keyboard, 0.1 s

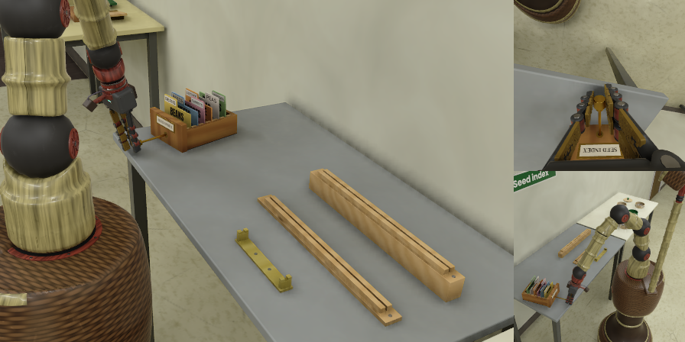R -313 742 1499, 16 97 16, -70 -1 72, 21. Base. Camera 775, 2 48 88, 100 -4 0

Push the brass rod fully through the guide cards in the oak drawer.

> d2 w2 x20
